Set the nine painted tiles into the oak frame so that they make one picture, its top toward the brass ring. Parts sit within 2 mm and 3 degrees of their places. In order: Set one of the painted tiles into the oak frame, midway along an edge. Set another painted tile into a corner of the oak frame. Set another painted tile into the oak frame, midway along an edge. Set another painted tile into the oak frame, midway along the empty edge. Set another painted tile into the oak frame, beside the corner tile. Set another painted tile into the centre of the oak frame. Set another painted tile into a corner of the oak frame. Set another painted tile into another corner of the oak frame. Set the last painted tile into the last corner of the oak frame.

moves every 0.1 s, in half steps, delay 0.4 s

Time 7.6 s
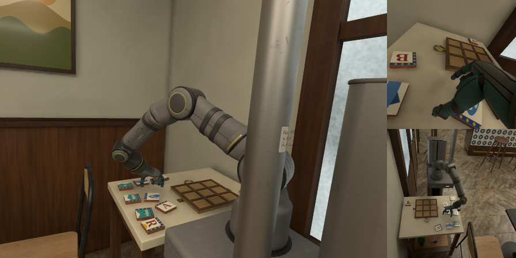C509 R466595458494591542599500514045t513500604i513578605m505537562e497508399

R512500450498498498500
R512500460
R507500473
R504500483
hold
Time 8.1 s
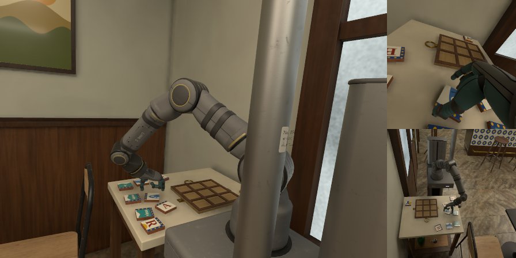C509 R468595448494591541599500514045t513500604i513578605m505537562e498503395

hold
hold
R500502500498502500500t500501500i500499500
R498508500
R496516502
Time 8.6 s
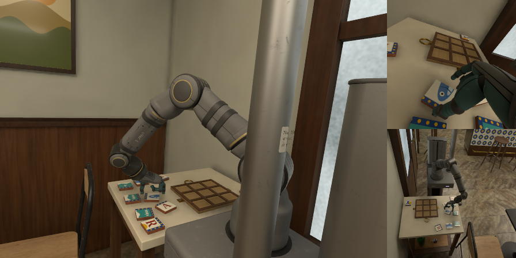C509 R469595443494591541599500515045t513500604i513578605m505537562e499501393

R499522508
R499522510
R501518510e490512499
R501516506
R500514502
hold
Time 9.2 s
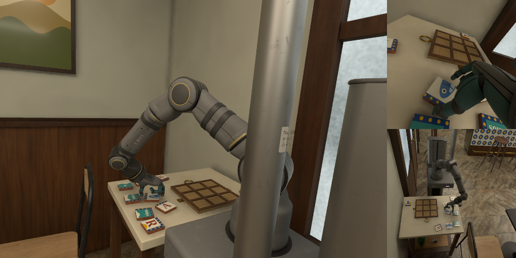C509 R469598444495592540599500514044t513501604i513578605m505537562e498503394

hold
R500506502
Rt498500500i499500500
hold
Rt498503500i499496500
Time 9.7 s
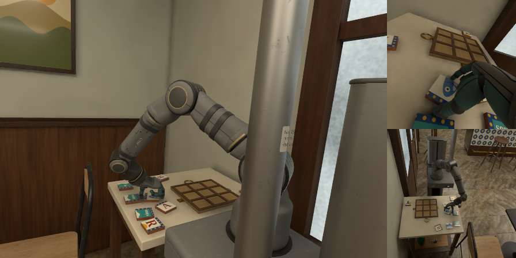C509 R469600444494591540599500514044t514501604i513578605m505537562e496505394

R500500502t499505500i500494500
R500494502
R500492502t499506500i500493500
Rt500505500i500494500
Rt500504500i500494500
Rt500502500i500497500
Rt500507500i500493500m500500498
Rt501511500i501489500m500500497
Rt501512500
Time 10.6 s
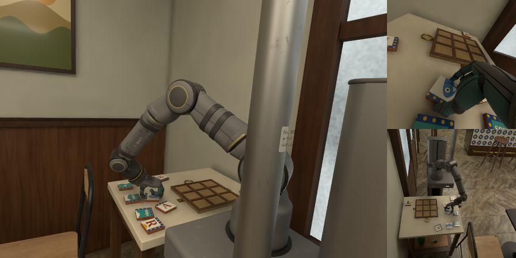C509 R469600445494592540599500514035t513506604i513571605m505537562e496504394

Rt501513500i501488499m500500497
R502494502m500500497
R504486502
R510474503500496500500m500500497
R521466504500494500500
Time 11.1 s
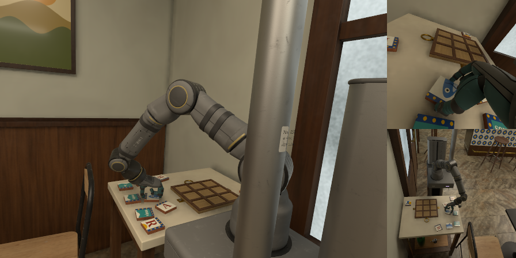C509 R469600445494591540599500514034t513507604i513569606m505537560e496504394

R539462508500488500500
R558462511500484500500m500500498
R580466515500476500500
R597470519500470500500
R609480520500468500500m500501499
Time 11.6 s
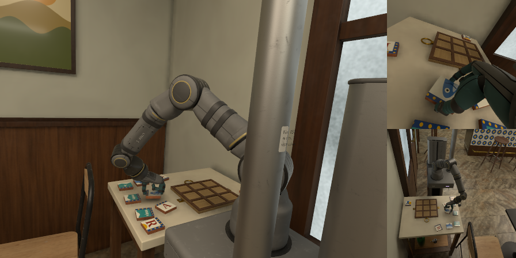C509 R471595445494591540599500517034t513507605i513569606m505537555e498501393

R609492522500468500500
R601504519500470500500
R588514516500472500500
R570520512498478500500
R553522510498484498500
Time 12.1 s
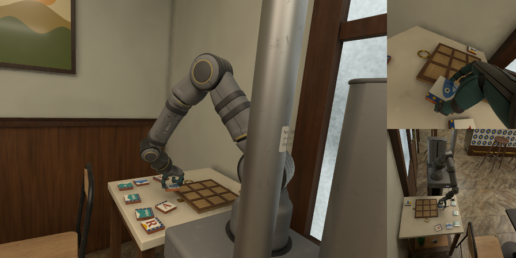C509 R489589449485591538593500536034t513507605i513569606m505537553e511488390

R533518506
R521514504500494500500
R510508503
hold
hold
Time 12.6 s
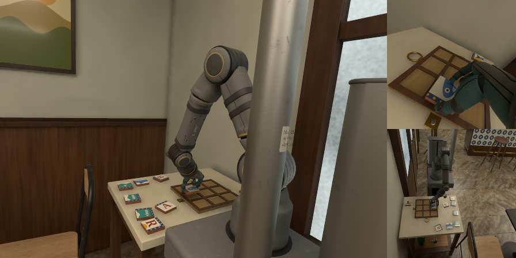C509 R506592451479592534585500552034t513507605i513569606m505538553e519483388

hold
R500504502
R498508502500502500500
R498510502
R500510502
R502510500
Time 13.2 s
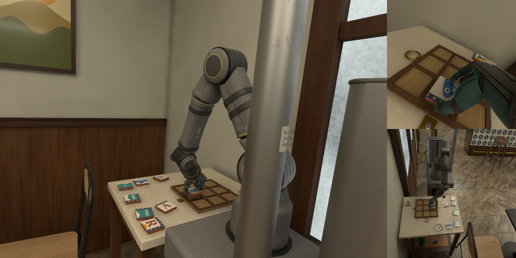C509 R507594452478592534584500554034t513507605i513569606m505538553e519483389

R502510500
R500508500
hold
hold
Rt500509499i500491499
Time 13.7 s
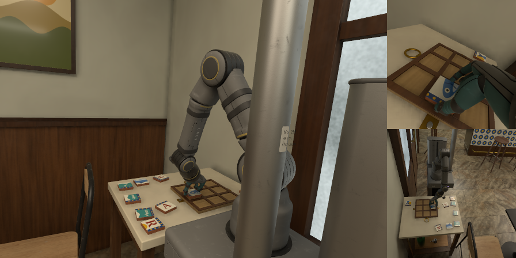C509 R507596452478592534585500553034t513507605i513569606m505538553e517485390

R500502502500500498500t500503500i500497500
R500500502t500499500i500501500
R500498502t500499500
R500492500t500498500i500502500
R500482500t500498500i500502500
R496472498500496500500
R490466499500490500500t500499500i500503500m500499503
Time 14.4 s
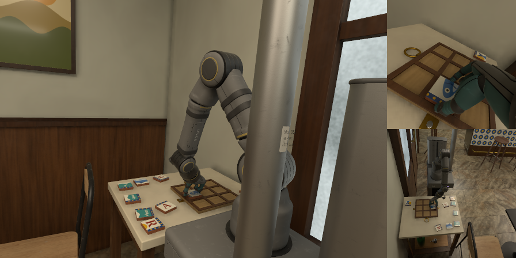C509 R507597452479592534585500553036t513506605i513570605m505538553e517485391

R478466499498482498500t500501500m500500505
R467470496496476496500t500501500m500500505
R455476493493466495500m500500505
R447484492493460495500m500499504
R441490491493454493500m500499503
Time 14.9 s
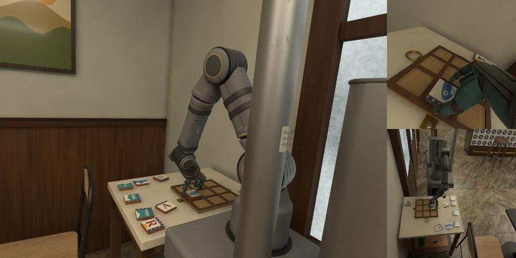C509 R507593451478592534584500555039t513503605i513573605m505537554e519483388

R439496491493454493500m500500502
R438498489493452493500
R438498489495454493500
R438498489495454493500
R439498491497454490500
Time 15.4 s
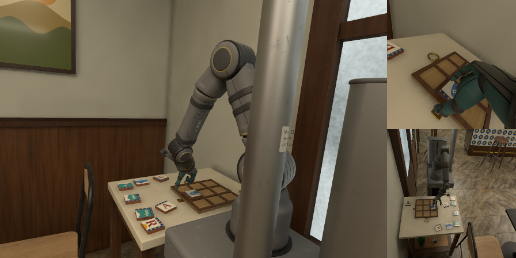C509 R497588450475594524567500574039t513504605i513575605m505536561e523480385

R439500491497452490500
R438500489497452490500
R438500489497454490500
R438498489497454492500
R438498489499454492500
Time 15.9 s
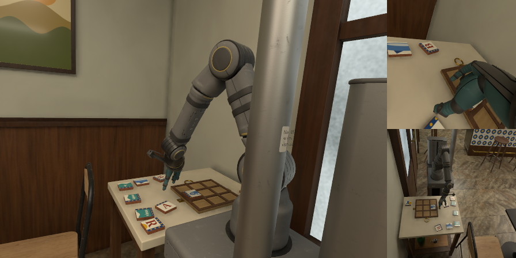C509 R483588447475596511537499593039t513504605i513575605m505537562e522481385

R438498489501454492500
R438502489501454490500
R438508489501454490500
R442514489501458492500
R448520490501462494500
